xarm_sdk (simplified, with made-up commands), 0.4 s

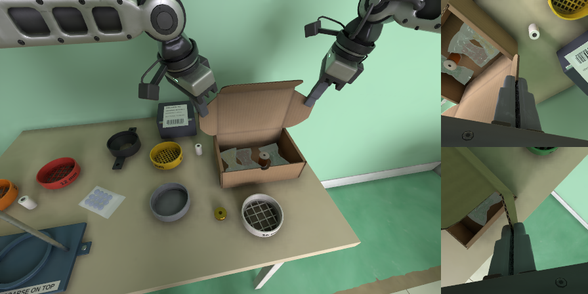R 538 -215 178, 14 22 -97, 92 -39 4, 2. L 488 53 178, 25 -19 -95, 73 68 5, 2. Base. Head 1 45. Camera 121 2 427, 70 1 -71, 2 -100 0
right.set_servo_cartesian([538.1, -215.2, 177.9, 177.5, -14.7, 67.9])
right.set_gripper_position(14)
left.set_servo_cartesian([488.4, 53.0, 178.4, 176.9, 17.9, 132.3])
left.set_gripper_position(14)
base.move(0.0, 0.0, 0.0)
head.move(1.2, 45.2)

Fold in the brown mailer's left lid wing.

right.set_servo_cartesian([517.0, -206.0, 175.0, 176.6, -18.1, 45.8])
right.set_gripper_position(0)
left.set_servo_cartesian([471.7, 36.2, 175.3, 176.0, 21.2, 154.7])
left.set_gripper_position(0)
base.move(-0.1, -0.1, 0.0)
head.move(1.3, 45.1)
